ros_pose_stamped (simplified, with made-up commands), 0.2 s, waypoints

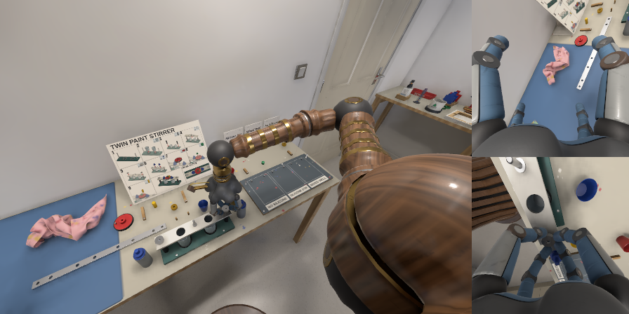R 478 -191 115, -2 1 -100, 47 -88 -2, 23, tips 0 -23 179, 16 5 177, 4 20 177, -22 14 175. L 556 537 310, 66 -53 -54, -56 -82 12, 195, tips 0 110 179, 110 0 179, 0 -110 179, -110 0 179. Base. Camera 108 -38 761, 64 -35 -68, -48 -88 0
right_pose: {position: {x: 0.4776, y: -0.1909, z: 0.1145}, orientation: {x: -0.971, y: -0.240, z: 0.011, w: 0.007}}
right_gripper: {position: 0.0232}
right_thumb: {thumb_x: 0.0000, thumb_y: -0.0231, thumb_z: 0.1786}
right_index: {index_x: 0.0165, index_y: 0.0048, index_z: 0.1768}
right_middle: {middle_x: 0.0039, middle_y: 0.0197, middle_z: 0.1772}
right_ring: {ring_x: -0.0222, ring_y: 0.0141, ring_z: 0.1752}
left_pose: {position: {x: 0.5558, y: 0.5367, z: 0.3097}, orientation: {x: 0.845, y: -0.233, z: 0.441, w: 0.193}}
left_gripper: {position: 0.1954}
left_thumb: {thumb_x: 0.0000, thumb_y: 0.1098, thumb_z: 0.1788}
left_index: {index_x: 0.1098, index_y: 0.0000, index_z: 0.1788}
left_middle: {middle_x: 0.0000, middle_y: -0.1097, middle_z: 0.1788}
left_ring: {ring_x: -0.1098, ring_y: 0.0000, ring_z: 0.1788}
base: {forward: 0.0000, left: 0.0000, turn_left: 0.000}

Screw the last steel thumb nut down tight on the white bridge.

right_pose: {position: {x: 0.4767, y: -0.1912, z: 0.1141}, orientation: {x: -0.925, y: -0.381, z: 0.009, w: 0.008}}
right_gripper: {position: 0.0265}
right_thumb: {thumb_x: 0.0000, thumb_y: -0.0244, thumb_z: 0.1777}
right_index: {index_x: 0.0167, index_y: 0.0046, index_z: 0.1757}
right_middle: {middle_x: 0.0029, middle_y: 0.0217, middle_z: 0.1762}
right_ring: {ring_x: -0.0236, ring_y: 0.0141, ring_z: 0.1752}
left_pose: {position: {x: 0.5556, y: 0.5365, z: 0.3099}, orientation: {x: 0.845, y: -0.233, z: 0.441, w: 0.193}}
left_index: {index_x: 0.1099, index_y: 0.0000, index_z: 0.1788}
left_middle: {middle_x: 0.0000, middle_y: -0.1099, middle_z: 0.1788}
left_ring: {ring_x: -0.1099, ring_y: 0.0000, ring_z: 0.1788}
